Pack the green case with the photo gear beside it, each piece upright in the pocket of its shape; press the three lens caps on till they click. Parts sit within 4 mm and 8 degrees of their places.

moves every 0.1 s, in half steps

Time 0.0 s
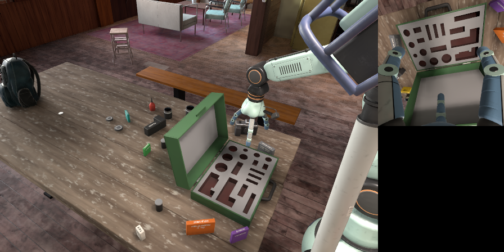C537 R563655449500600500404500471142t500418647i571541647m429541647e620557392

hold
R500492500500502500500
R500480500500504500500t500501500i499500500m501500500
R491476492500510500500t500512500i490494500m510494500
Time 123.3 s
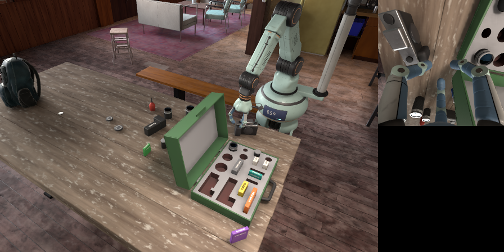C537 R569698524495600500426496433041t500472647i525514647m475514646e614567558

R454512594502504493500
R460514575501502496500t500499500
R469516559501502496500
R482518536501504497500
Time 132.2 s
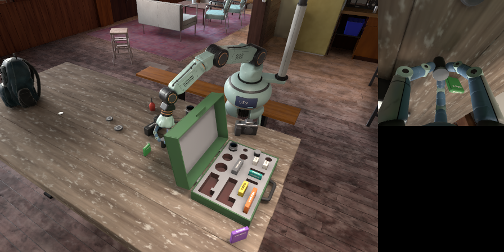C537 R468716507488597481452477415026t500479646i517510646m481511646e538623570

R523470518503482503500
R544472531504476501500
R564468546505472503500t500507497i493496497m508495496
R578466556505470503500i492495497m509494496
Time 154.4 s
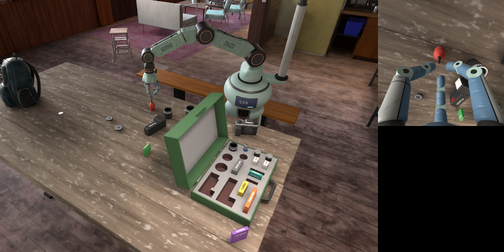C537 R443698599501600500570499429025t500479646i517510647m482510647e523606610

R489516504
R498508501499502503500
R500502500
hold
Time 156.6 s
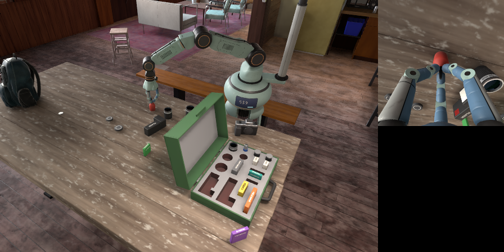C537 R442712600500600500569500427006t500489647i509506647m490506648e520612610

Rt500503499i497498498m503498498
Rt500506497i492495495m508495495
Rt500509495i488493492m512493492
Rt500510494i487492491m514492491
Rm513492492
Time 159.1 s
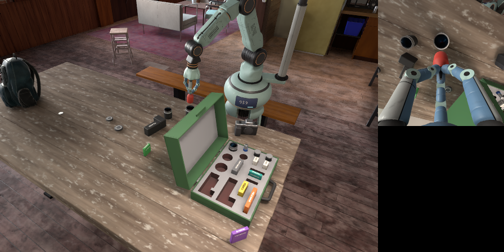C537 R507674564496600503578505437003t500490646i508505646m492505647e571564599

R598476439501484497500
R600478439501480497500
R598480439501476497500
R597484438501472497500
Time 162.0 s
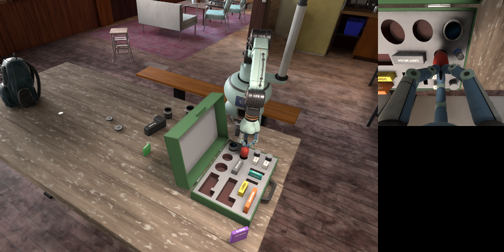C537 R571697476500600500588500547003t500490646i508505646m492505647e588597553

R499506498
R498508501
R498508501499500498500
R498508501
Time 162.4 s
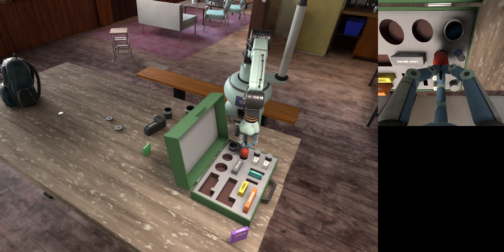C537 R571699476501600499588499547003t500490646i508505646m492505647e588597552

R500510500
R500512500
R500512500
R500510500
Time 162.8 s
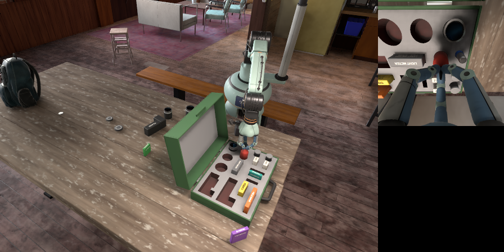C537 R571701476501600500588499547003t500490646i508505646m492505647e588599552

R500510500
R500512500
R500512500
R500510500
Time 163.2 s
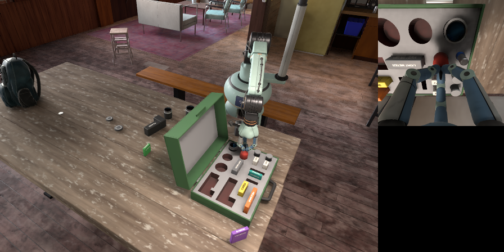C537 R571704476501600500588499547003t500490646i508505646m492505647e588600551

R500510500
R500512500
R500512500
R500510500
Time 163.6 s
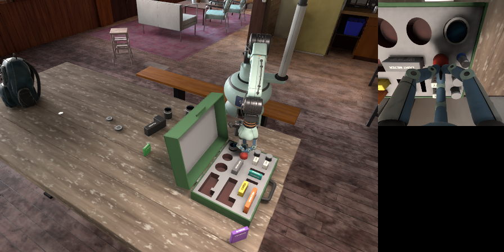C537 R571706476501600500588499547003t500490646i508505646m492505647e587601550

R500510500
R500510500
R500510500
hold
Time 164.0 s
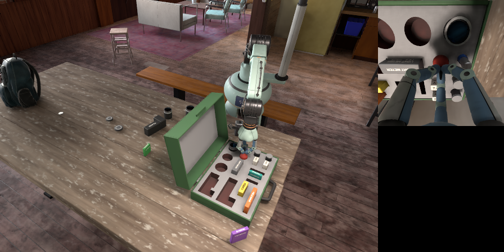C537 R571708476501600500588499547003t500490646i508505646m492505647e587602550

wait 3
R500502500t500507497i491494495m510494494
Rt500502499i497498498m503498498
Rt500499500i501501500m499501500
Rt500497500i503502500m497502500
Rt500495500i504502500m496502500
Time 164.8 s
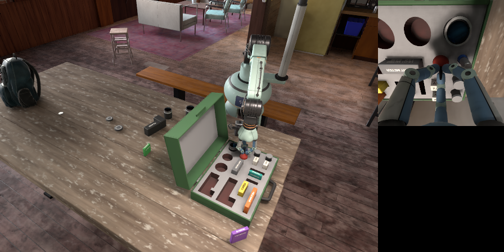C537 R571708476501600499588499547007t500488647i510506647m490506647e587602550

Rt500494500i505503500m495503500
Rt500497500m497502500
Ri502501500
R500496500
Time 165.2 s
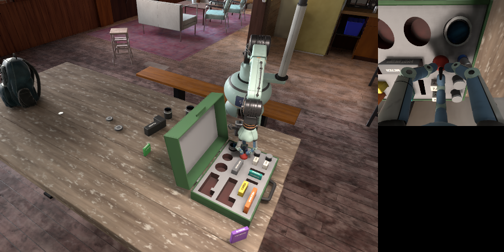C537 R571709476501600500588499547017t500483647i514508647m486508647e587602550

R500478500
R499460503t500495500i505503500m495503500
R501454510500504500500t500483500i515509500m485509500
R503458522500508500500t500478500i519511500m481511500
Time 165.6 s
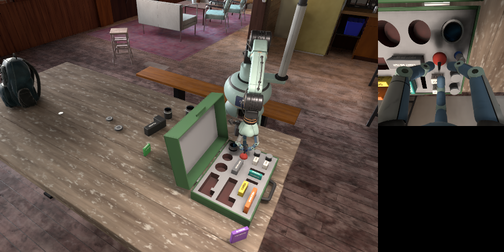C537 R571702477501600499589499546029t500477647i519511647m481511647e588598552

R507462552500510500500
R512466585500512500500
R515468607499512498500
R514470618499512498500
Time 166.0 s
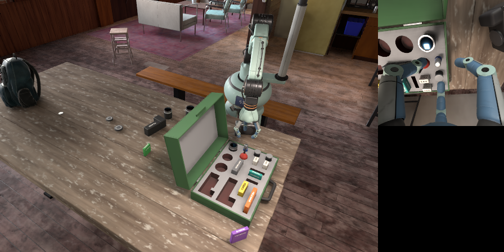C537 R573693496501600498593499537062t500461647i533520647m466520647e590582564

R504476619500516500500
R489480616500518500500
R465484609501522497500
R444488603501526497500
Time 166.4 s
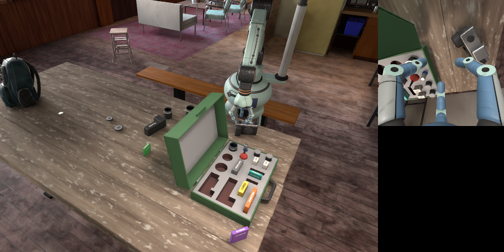C537 R569689521502600496597499523063t500461647i534520647m466520647e590567581

R425494591502530499500
R414500578504530499500
R405504568504530499500
R400506559503530501500
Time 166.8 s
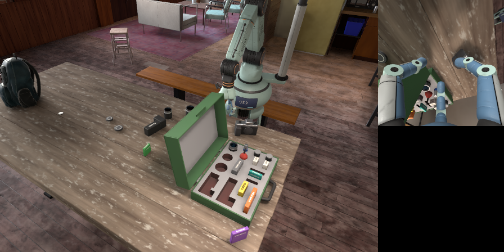C537 R553689536502600497600498503063t500461647i534520647m466520647e585564589

R397508556503530501500
R394510555503528501500
R394514555503526501500
R392516556503524501500
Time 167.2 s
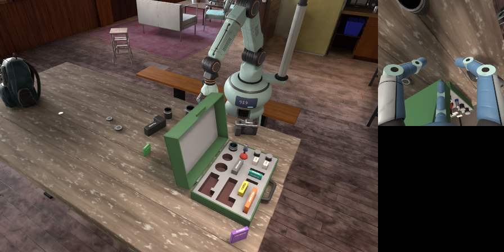C537 R530691548502600497598498482063t500461647i534520647m466520647e575566591

R391518554503522501500
R391520552503520501500
R393522551503518501500
R393524551501518504500
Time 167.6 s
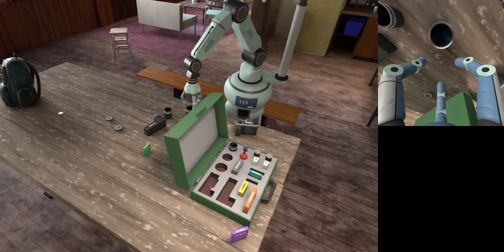C537 R507695560502600498594497467063t500461647i534520647m466520647e561572592

R393524551501516504500
R391526552503516501500
R392528549503516501500
R396528548501514504500
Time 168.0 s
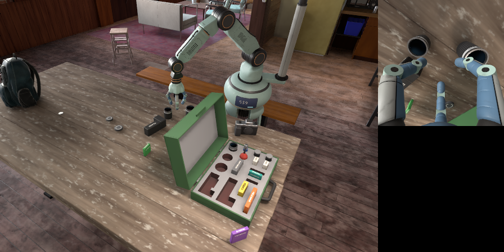C537 R484700571502600499589498455063t500461647i534520647m466520647e546582595

R412526540501512504500
R434524531501510502500
R463524517501508502500
R484524508501506502500
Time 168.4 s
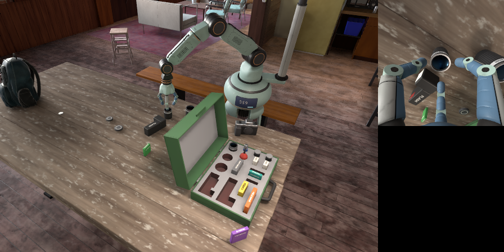C537 R469707578501600500585499448063t500461647i534520647m466520647e537591598

R494516502
hold
hold
hold
R502512499
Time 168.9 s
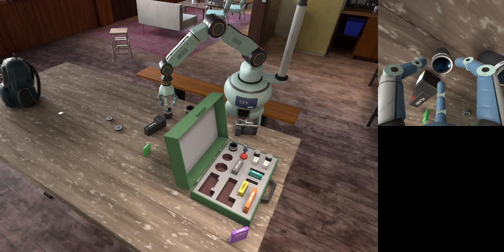C537 R469708578500600500585500447063t500461647i534520647m466520647e536592597

R504524501
R504528501
R502528499501500502500
R500524500
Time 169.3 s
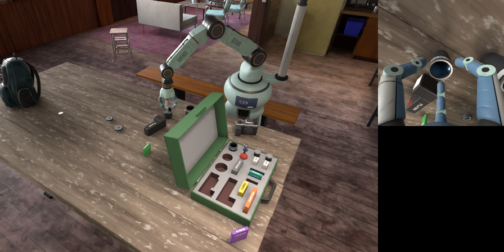C537 R470714578500600500585500448063t500461647i534520647m466520647e534595597

R500518500
hold
hold
R500500500t500506500i496497500m505497500
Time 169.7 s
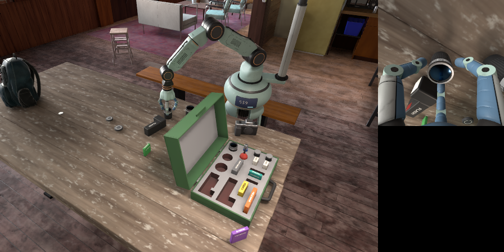C537 R470716578500600500585501448063t500461647i534520647m466520647e534596596

hold
Rt500506500i496497500m505497500
Rt500506500i496498500m505497500
Rt500506500i496498500m505497500
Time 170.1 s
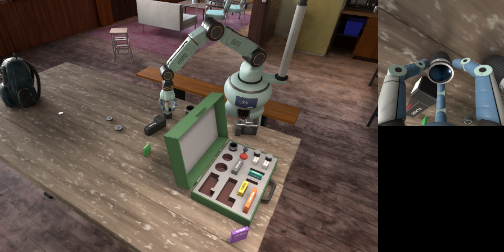C537 R470716578499600500585501448050t500467647i529517647m472517647e533596596

Rt500500499i496498500m501499500
Rt500499499i496498500
Rt500508498i493496498m508495497
Rt500515496i487493495m516491494
Rt500519493i481489491m522487490
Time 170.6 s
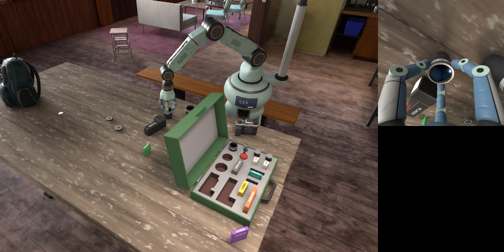C537 R470716578499600500585501448045t500470647i526515647m473517647e533596596

Rt500517494
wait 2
R500478500500498500500
R502456499
R508438497500496500500
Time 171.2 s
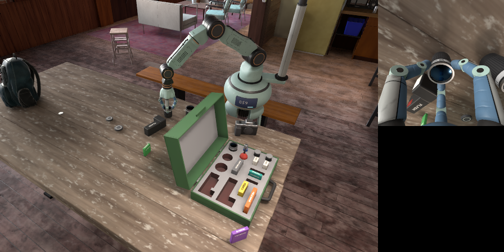C537 R470712578499600500586501448045t500470646i526515646m473516647e535594597

R518426492500494500500
R545420478503492501500
R573424467504494501500
R590428459504496501500
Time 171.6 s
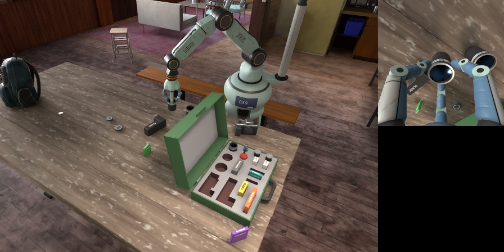C537 R479696574498600502588502452045t500470646i526515646m473516647e546581597

R595432457504496501500
R597436457504496501500
R598440454504496501500
R600444453504494501500m520486491
